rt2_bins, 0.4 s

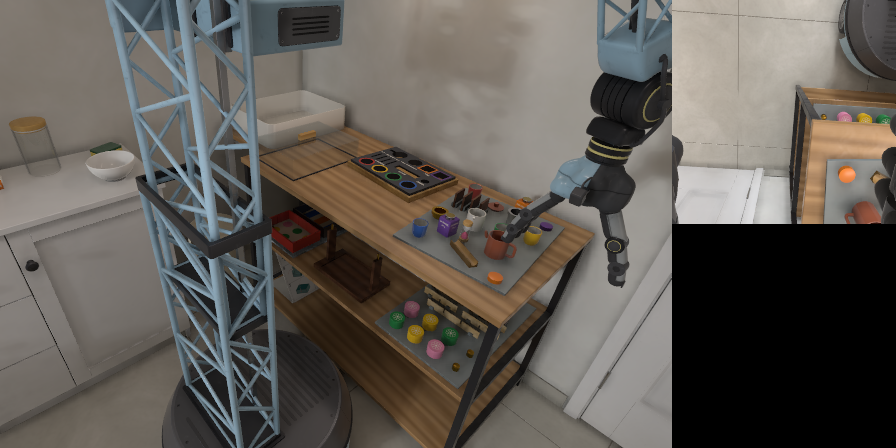R 316 -578 1066, -6 -1 -100, -1 100 -1, 152, tips 0 -92 176, 30 90 178, 0 90 178, -30 90 178. Base. Camera -412 -721 1499, 59 59 -55, 73 -68 5

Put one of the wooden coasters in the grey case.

0 181 198 129 129 141 131 0 128 128 128 128 128 128 128 128 128 128 128 128 128 128 128
